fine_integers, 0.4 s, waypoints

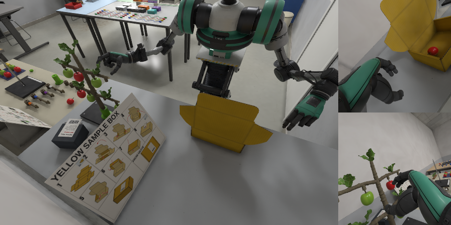R 543 -449 1060, 97 -1 -26, 13 -84 53, 57, tips 15 11 125, 24 83 126, 6 83 125, -10 40 66, -21 39 59. L 424 415 928, 20 -8 -98, -91 37 -21, 47, tips 15 -16 124, 24 -78 125, 6 -78 125, -9 -40 66, -21 -39 60. Base. Camera 1004 174 1497, -57 -34 -75, -45 89 -6
54310,-44898,105992,21535,6337,16491,5701,1507,1080,12473,2363,8293,12553,601,8269,12507,-998,4011,6590,-2123,3904,5943,42437,41483,92782,-16813,24969,-2689,4713,1546,-1582,12421,2409,-7790,12532,612,-7801,12499,-945,-3987,6559,-2113,-3922,5971,0,0,0

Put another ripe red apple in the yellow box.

55689,-50867,107290,21197,5102,17124,5925,1507,980,12473,2362,8351,12553,601,8469,12507,-1003,4009,6575,-2135,3949,5906,42454,41473,92755,-16817,24974,-2689,4712,1538,-1598,12421,2388,-7814,12532,611,-7810,12502,-949,-3984,6560,-2093,-3854,5953,3,-16,1
